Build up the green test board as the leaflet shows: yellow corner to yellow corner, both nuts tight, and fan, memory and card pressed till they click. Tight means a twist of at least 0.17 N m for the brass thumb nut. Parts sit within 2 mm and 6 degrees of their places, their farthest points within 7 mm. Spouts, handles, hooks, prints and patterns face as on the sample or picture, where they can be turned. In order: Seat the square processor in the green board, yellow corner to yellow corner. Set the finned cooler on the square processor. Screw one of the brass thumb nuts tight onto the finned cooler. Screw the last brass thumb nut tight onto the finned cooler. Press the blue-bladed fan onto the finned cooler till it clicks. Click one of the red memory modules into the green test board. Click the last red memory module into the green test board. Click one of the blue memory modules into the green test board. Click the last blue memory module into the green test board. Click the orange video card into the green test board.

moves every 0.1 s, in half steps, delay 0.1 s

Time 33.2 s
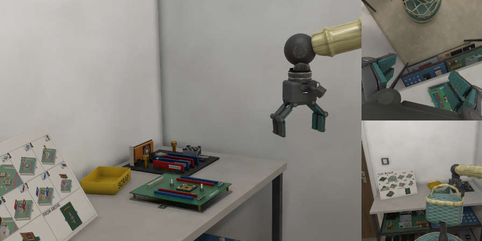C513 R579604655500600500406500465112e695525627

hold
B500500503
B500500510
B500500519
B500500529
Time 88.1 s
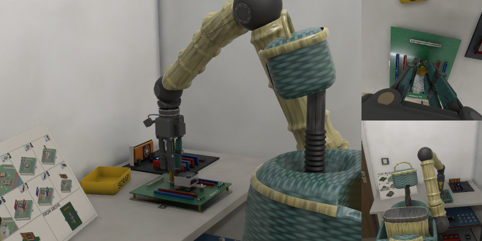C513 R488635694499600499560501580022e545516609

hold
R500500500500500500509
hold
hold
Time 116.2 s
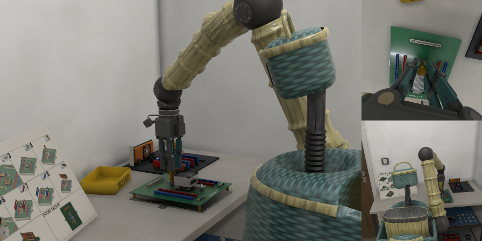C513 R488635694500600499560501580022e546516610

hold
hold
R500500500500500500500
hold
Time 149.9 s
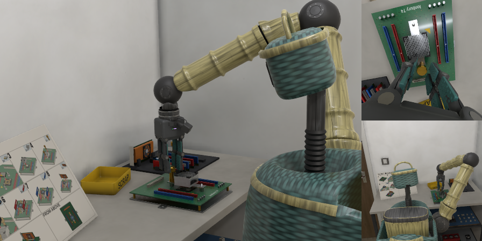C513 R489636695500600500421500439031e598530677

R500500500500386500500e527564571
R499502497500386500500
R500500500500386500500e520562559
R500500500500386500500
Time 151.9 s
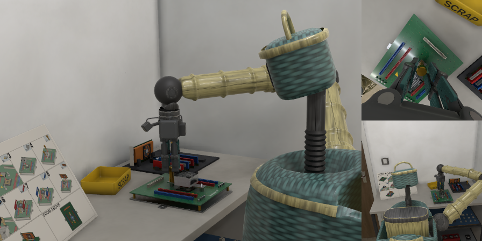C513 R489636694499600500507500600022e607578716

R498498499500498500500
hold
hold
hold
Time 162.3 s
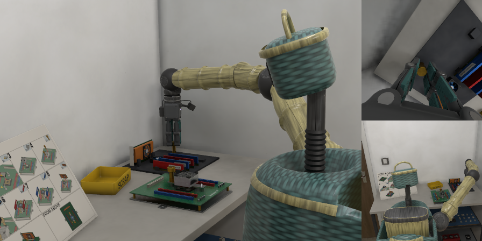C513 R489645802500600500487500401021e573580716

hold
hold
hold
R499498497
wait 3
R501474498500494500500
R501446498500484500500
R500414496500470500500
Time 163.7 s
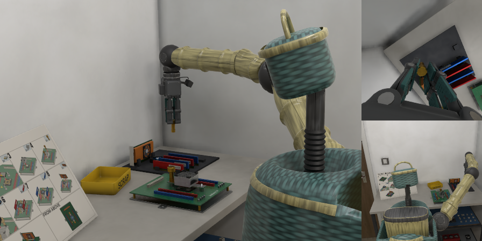C513 R490620798499600500524500403021e574573713

R520466392500430500500e596462487
R520488385500428500500e599478493
R520496387498428499500
R518500391496426498500
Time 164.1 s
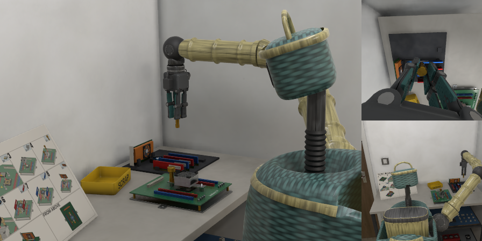C513 R495613775499600501571501429021e593565710

R517500393496426498500
R519500393497426501500e565514503
R520500396497426501500e562520506
R520500396498426499500e551520505
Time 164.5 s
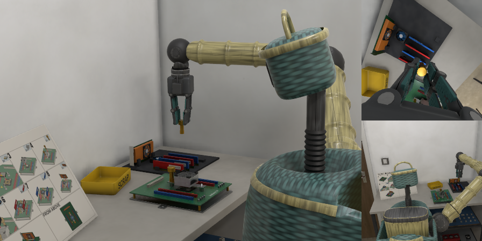C513 R499613752499600501598501478021e609565709

R516500394498426499500e543520503
R516500394498426499500e538520503
R519500393498426499500e534518503
R520500392498426499500e530516503
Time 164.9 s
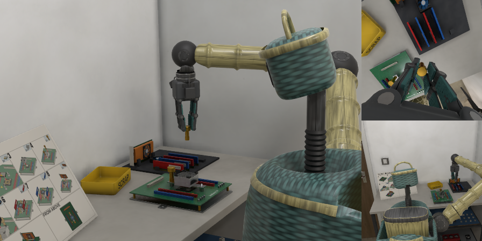C513 R503613729499600501594500534021e620570710

R520500387496426498500e525516503
R519500384496428498500e519514503
R519502383498430499500
R522512382498432499500
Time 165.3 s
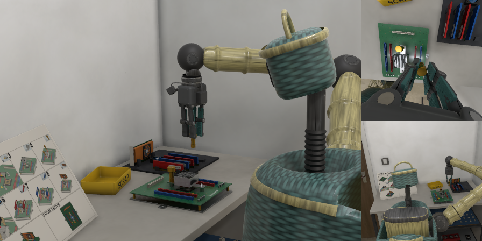C513 R507613705499600501562500579021e626573710

R520526385498438499500e503524512
R515556410496446498500e494546526
R509582440496454498500e494548526
R505576467496466498500e497536519
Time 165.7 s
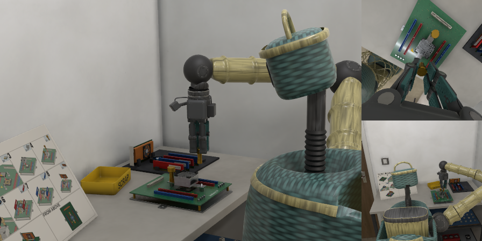C513 R511622684499600501521499598021e627578713

R503554486498480499500
R501530494
R499512497499498502500
hold
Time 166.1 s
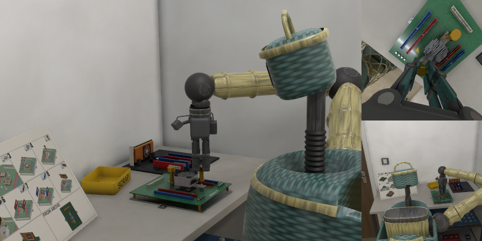C513 R512632681499600500508500600021e627583715

R500498500500500500500
hold
hold
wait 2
R501502498
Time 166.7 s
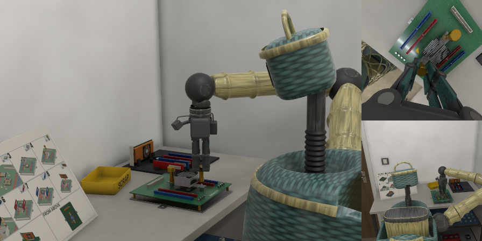C513 R512632681499600500508500600021e627583715

R500506500
R500508500
R501508498
R501510498
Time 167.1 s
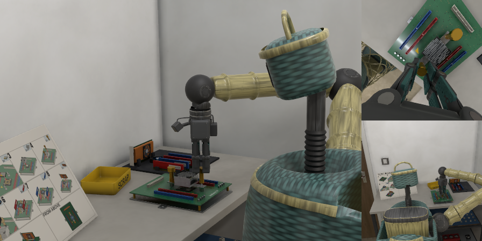C513 R512634681499600500508500600021e627584716

R500510500
hold
R499500497
hold
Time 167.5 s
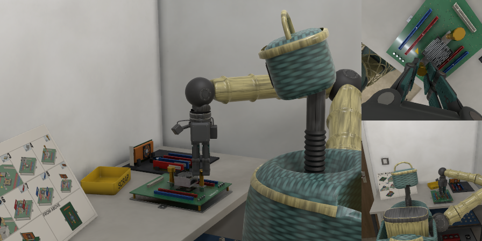C513 R512636681499600500508500600021e627585716

hold
R500500500
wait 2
R498500499501538498508
R498500499500576500500
R498500499500594500500
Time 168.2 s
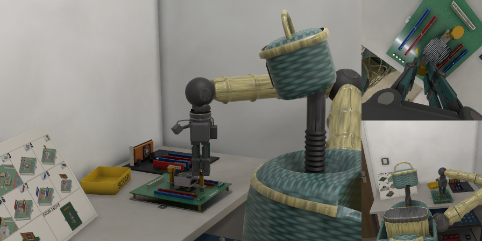C513 R512636681499600500519500598021e627584715

R498500499500600500500e502480492
R498500499500602500500
R498500499500604500500
R498500499500606500500
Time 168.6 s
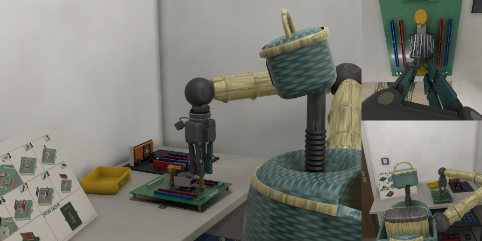C513 R512636681500600500581500559022e628579713

R498500499500606500500e503474484
R498500499500606500500
R498500499500606500500
R496500498500606500500e500464478
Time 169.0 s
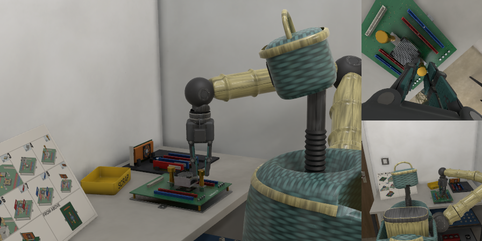C513 R512636681500600500598500483022e629572709

R496500498500608500500
R496500498500608500500e501458471
R498500499500606500500
R498500499500606500500e498450463
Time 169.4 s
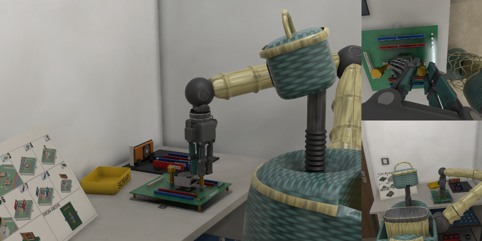C513 R512636681499600500555500416022e629564704

R498500499501610498500e493446459
R496500498501610498500e492446458
R496500498500606500500e494466471
R498500499502602501500e498486490
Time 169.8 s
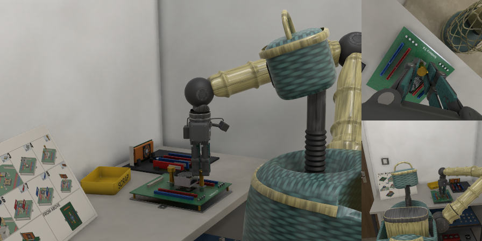C513 R512636681500600500475500403022e628553695

R498500499500602500500e500498500
R498500499500602500500e499500502
R496500498500600500500e499502502
R496500498500600500500e499502502
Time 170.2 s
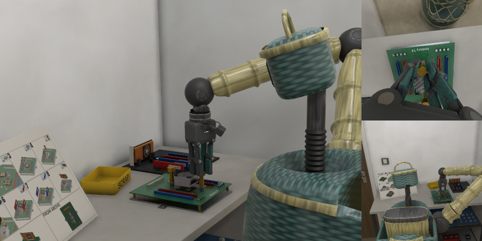C513 R512636681500600500414500449022e628551694

R496500498500602500500e500500500
R498500499500602500500e500500500
R496500498500602500500e500500500
R496500498500602500500e499500502
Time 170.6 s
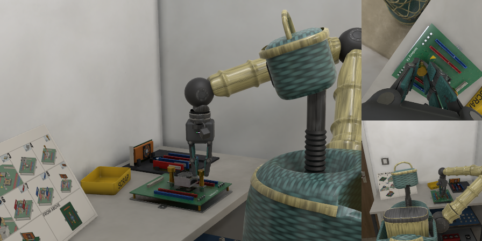C513 R512636681500600500403500523022e628551694

R496500498502600501500e499500502
R496500498502594501500e500498500
R496500498500576500500e500500500
R496500498499540502500
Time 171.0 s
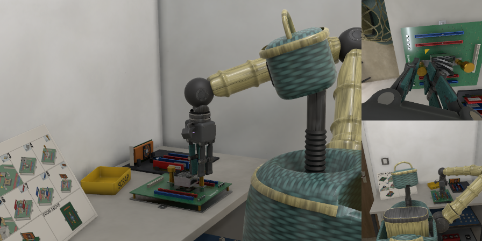C513 R512636681500600501445500583022e628551694

R496500498499512502500
hold
hold
R498498499500492500510
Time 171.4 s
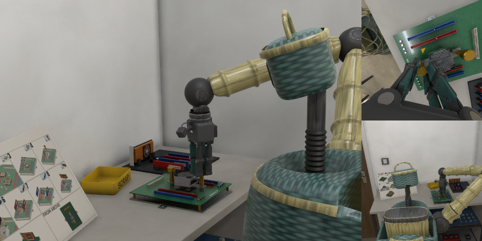C513 R512636681500600500461500592022e628551693

R498496499500482500500
R498496499500452500500e506528525
R501498498500422500500e508548539
R500502500500404500500
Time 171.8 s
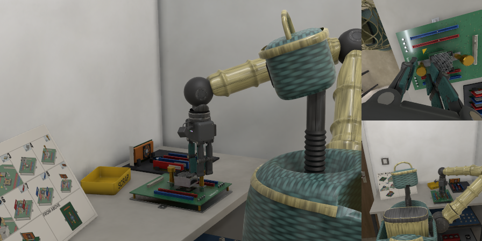C513 R511635681500600500445500584032e628553696

R500502500500396500500e503552539
R499498497500392500500
R500500500500392500500e499548533
R500500500500394500500
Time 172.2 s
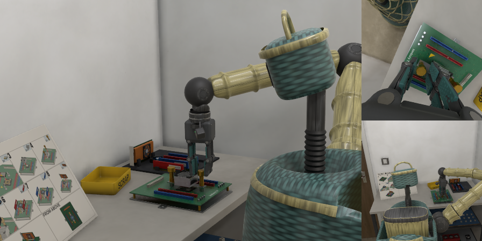C513 R511635681499600500402499522032e629564704

R498500499500396500500e498540526
R499498497500396500500
R501500498500396500500e497534521
R498500499500396500500
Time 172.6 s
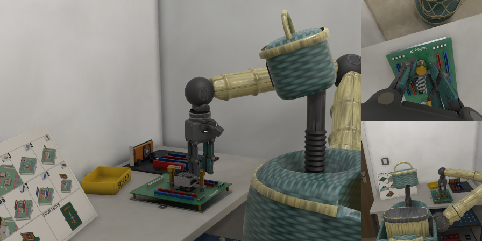C513 R511635681499600500417499445032e629573709

R498500499500396500500e494528517
R499500497501396498500
R501500498501398498500e495526515
R500500500500398500500
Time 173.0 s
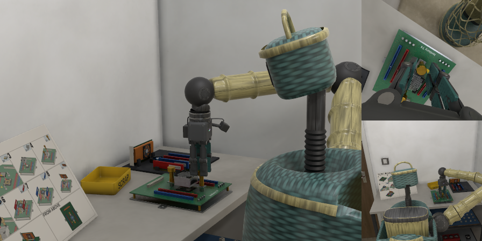C513 R511635681499600500481500402032e627579713

R499500502500396500500
R500500500500396500500e497522512
R499498497500396500500
R501500498500398500500
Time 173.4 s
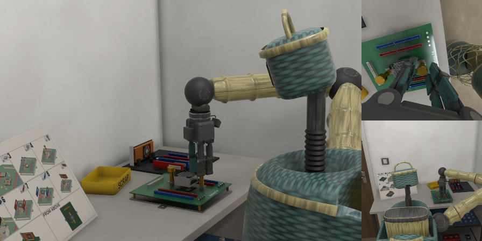C513 R511635681500600500556500417032e627584716

R501500498500398500500e496522509
R498500499500396500500
R498500499500396500500
R500500500500396500500
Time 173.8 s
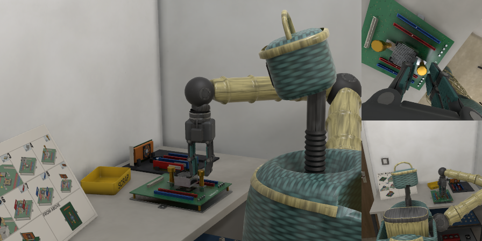C513 R511635681500600500598500481032e626588718

R501500498502396501500e496520509
R500500500502396501500
R500500500500398500500
R499498497501398498500e494516508
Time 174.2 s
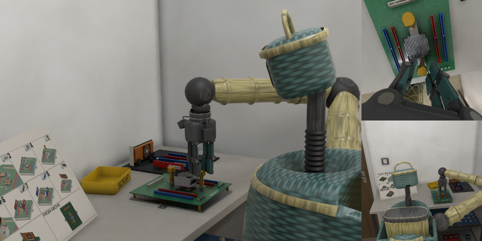C513 R512636681499600500582500557032e625592719

R499500497501396498500
R498500499500400500500
R500498500500408500488
R500498500500436500500
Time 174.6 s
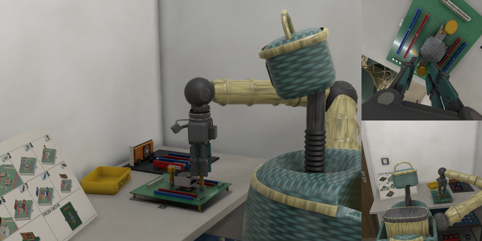C513 R511635681500600500519500598032e624595721

R498500499500472500500
R500500500500522500500
R498500499500566500500e501494498
R498500499500590500500
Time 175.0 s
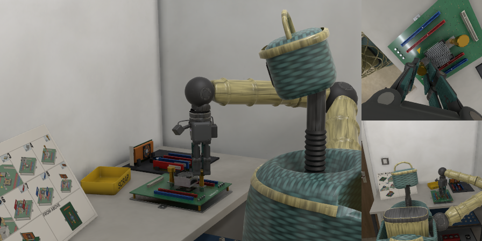C513 R512635681499600500498500600022e624595721

R498500499500600500500
R498500499500604500500e504488495
R498500499500604500500
R498500499500604500500
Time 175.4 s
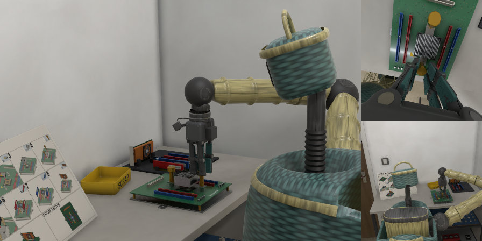C513 R512635681500600500565500576022e624593720

R498500499500604500500e503488495
R498500499500604500500
R498500499500604500500
R498500499502604501500
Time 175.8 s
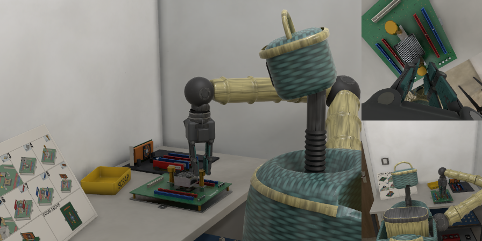C513 R512635681500600500600500507022e625590719

R498500499502604501500e504486493
R498500499500602500500
R498500499499602502500
R496500498500604500500e504480491
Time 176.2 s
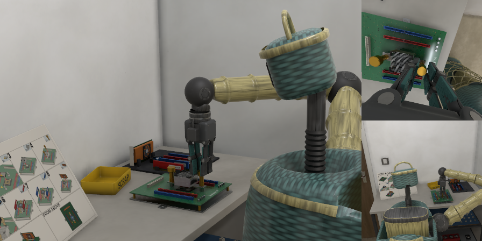C513 R512635681500600500576500435022e626586717

R496500498500604500500
R496500498500604500500
R498500499502604501500e505480489
R498500499502602501500
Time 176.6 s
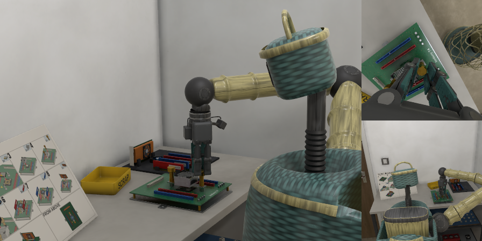C513 R512635681500600500507500400022e627581714

R498500499499602502500
R498500499499604502500e505474485
R498500499500604500500
R498500499500604500500e500470482
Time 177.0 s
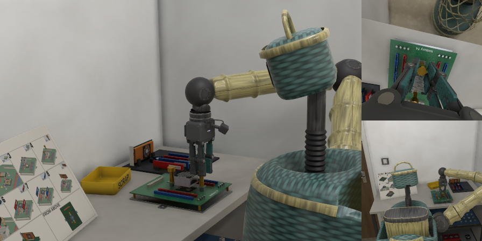C513 R512635681499600500434499425022e628576711

R498500499500604500500
R498500499500604500500e500464478
R498500499500606500500
R498500499500608500500e499456470
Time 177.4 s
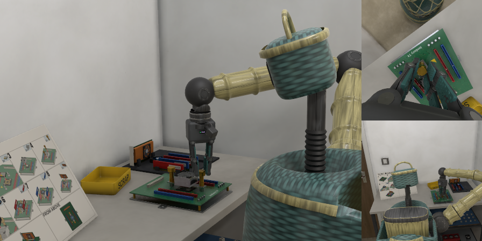C513 R512635681499600500400499494022e629568707

R498500499500610500500e498454468
R498500499500604500500e498452463
R498500499500596500500e496452462
R498500499500568500500
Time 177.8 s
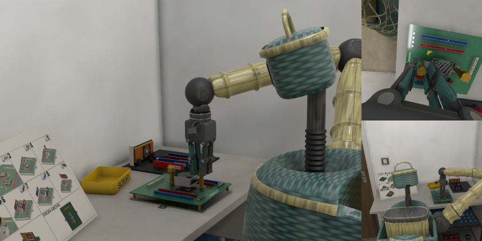C513 R512636681499600500427500569022e629558700

R498500499503530499500
hold
R498500499500500500500
R500500500500500500500
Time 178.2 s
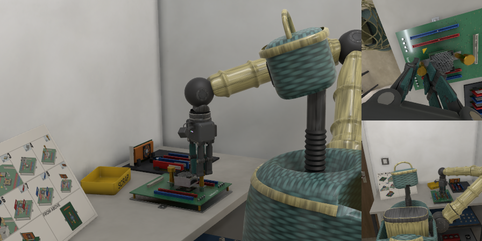C513 R512636681500600501452499588022e628553695

hold
hold
hold
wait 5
R500500500500494500509
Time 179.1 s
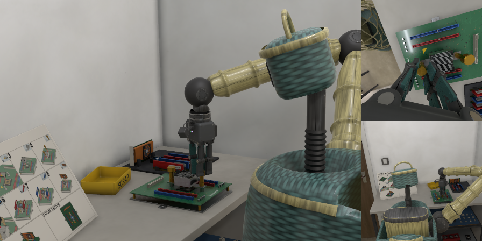C513 R512636681500600501452499588022e628553695

R498500499500482500500
R498500499500454500500e504530524
R499498497500424500500e505570554
R500500500500406500500e505578558
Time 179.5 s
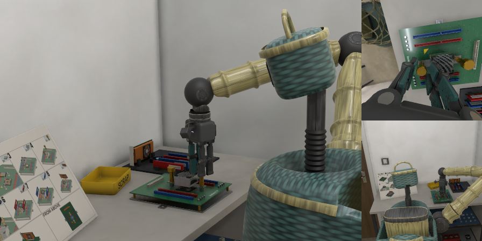C513 R511635681500600501437499578031e628556698

R501502503500398500500
R499500497500394500500e498544530
R498498495500392500500
R500500500500394500500e496538522
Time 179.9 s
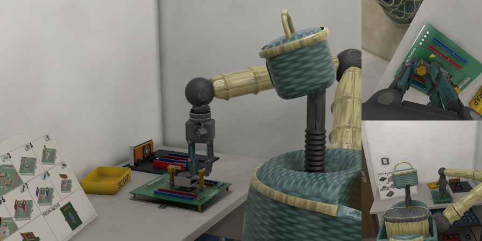C513 R512635681499600501401499514031e629569707

R500500500500394500500
R498500499500394500500e496532518
R498500499501394498500
R500500500501394498500e495526515
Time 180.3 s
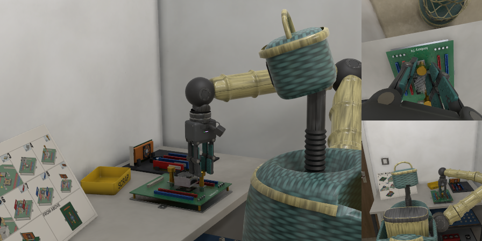C513 R512636681499600500422499437031e628577712

R501500498500396500500
R501500498500398500500e497526514
R498500499500398500500
R498500499500398500500
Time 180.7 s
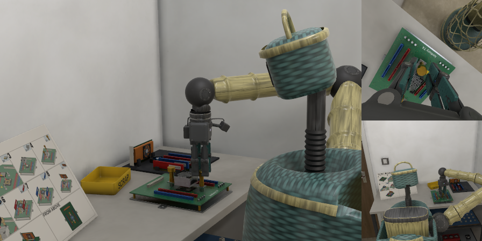C513 R512636681499600500490500400031e627582715

R500498500500398500500e495522511
R501500498500400500500
R498500499500402500500
R498498499500404500500
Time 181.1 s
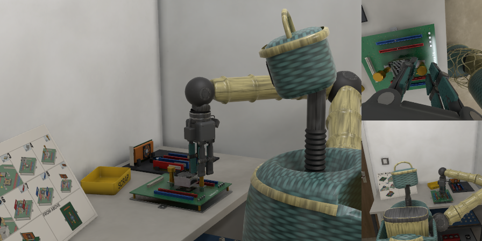C513 R512636681499600500562500422031e626587717

R501500498500404500500
R501500498502402501500
R500500500502400501500
R498500499501398498500
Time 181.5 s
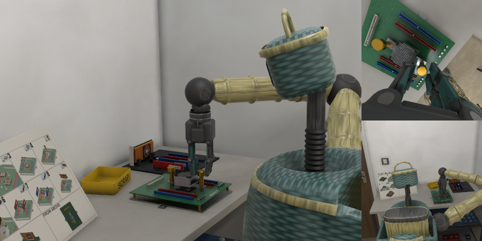C513 R512636681499600500599501485031e626589718

R498500499501398498500
R501500498500398500500e496520507
R501498498500398500500
R500500500500398500500
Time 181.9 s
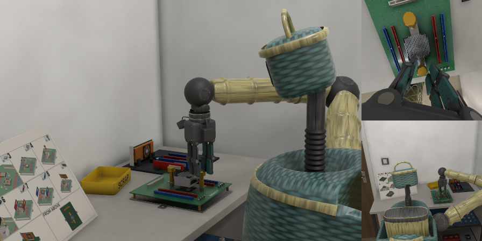C513 R512636681500600500581500558031e625592720

R498500499500400500500
R499498497500404500500e495516506
R500500500500410500489
R500500500500436500500
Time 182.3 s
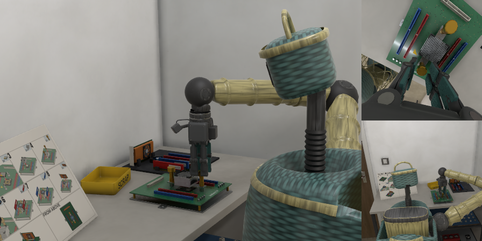C513 R512635681499600500519500598031e624595721

R500498500500470500500
R498498499500490500500
hold
hold
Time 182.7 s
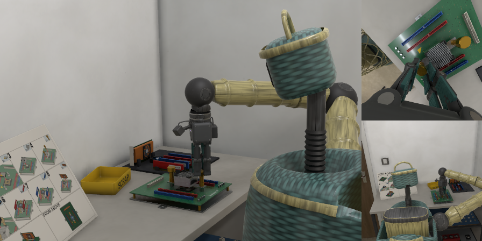C513 R512636681499600500488500599022e624596721

hold
hold
R498498499502536501500
R498498499500574500500
R498498499500594500500e502490496
